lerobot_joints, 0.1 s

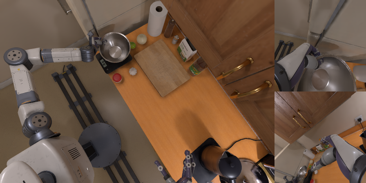R joints 49 63 -10 130 -104 55 -78, 485 -176 1402, 26 94 -21, 96 -26 4, 96, tips 15 -12 123, 21 106 124, 4 106 125, -13 107 122, -28 104 102. L joints 47 83 -61 107 35 -67 169, 551 548 1044, 80 -3 -60, 24 -90 37, 0, tips 15 -43 123, 21 -54 124, 5 -56 124, -12 -54 121, -28 -55 110. Torso joints 792. Camera 438 15 2018, 11 14 -98, 85 -53 2
{"right_j1.pos": 49.1, "right_j2.pos": 63.3, "right_j3.pos": -10.4, "right_j4.pos": 130.4, "right_j5.pos": -103.8, "right_j6.pos": 55.4, "right_j7.pos": -78.1, "right_grip.pos": 100, "right_thumb_x.pos": 14.9, "right_thumb_y.pos": -12.0, "right_thumb_z.pos": 123.1, "right_index_x.pos": 21.1, "right_index_y.pos": 105.6, "right_index_z.pos": 124.2, "right_middle_x.pos": 3.9, "right_middle_y.pos": 106.3, "right_middle_z.pos": 125.3, "right_ring_x.pos": -12.5, "right_ring_y.pos": 106.7, "right_ring_z.pos": 121.6, "right_little_x.pos": -28.1, "right_little_y.pos": 104.4, "right_little_z.pos": 102.2, "left_j1.pos": 46.6, "left_j2.pos": 83.3, "left_j3.pos": -61.1, "left_j4.pos": 107.2, "left_j5.pos": 34.8, "left_j6.pos": -67.2, "left_j7.pos": 169.4, "left_grip.pos": 0, "left_thumb_x.pos": 15.3, "left_thumb_y.pos": -43.2, "left_thumb_z.pos": 122.9, "left_index_x.pos": 20.7, "left_index_y.pos": -54.5, "left_index_z.pos": 124.5, "left_middle_x.pos": 4.5, "left_middle_y.pos": -56.2, "left_middle_z.pos": 123.7, "left_ring_x.pos": -12.0, "left_ring_y.pos": -53.6, "left_ring_z.pos": 121.5, "left_little_x.pos": -27.8, "left_little_y.pos": -54.7, "left_little_z.pos": 109.6, "t1.pos": 791.8}

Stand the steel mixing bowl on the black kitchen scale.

{"right_j1.pos": 49.1, "right_j2.pos": 63.4, "right_j3.pos": -10.3, "right_j4.pos": 130.4, "right_j5.pos": -103.8, "right_j6.pos": 55.3, "right_j7.pos": -78.1, "right_grip.pos": 100, "right_thumb_x.pos": 14.9, "right_thumb_y.pos": -12.0, "right_thumb_z.pos": 123.1, "right_index_x.pos": 21.1, "right_index_y.pos": 105.6, "right_index_z.pos": 124.3, "right_middle_x.pos": 3.9, "right_middle_y.pos": 106.3, "right_middle_z.pos": 125.3, "right_ring_x.pos": -12.6, "right_ring_y.pos": 106.7, "right_ring_z.pos": 121.6, "right_little_x.pos": -28.1, "right_little_y.pos": 104.3, "right_little_z.pos": 102.2, "left_j1.pos": 45.3, "left_j2.pos": 83.5, "left_j3.pos": -61.5, "left_j4.pos": 106.6, "left_j5.pos": 34.7, "left_j6.pos": -64.4, "left_j7.pos": 171.1, "left_grip.pos": 1, "left_thumb_x.pos": 20.7, "left_thumb_y.pos": -65.2, "left_thumb_z.pos": 112.0, "left_index_x.pos": 19.8, "left_index_y.pos": -42.5, "left_index_z.pos": 119.4, "left_middle_x.pos": 4.7, "left_middle_y.pos": -50.5, "left_middle_z.pos": 121.0, "left_ring_x.pos": -11.6, "left_ring_y.pos": -46.8, "left_ring_z.pos": 118.7, "left_little_x.pos": -27.6, "left_little_y.pos": -54.5, "left_little_z.pos": 109.6, "t1.pos": 791.8}
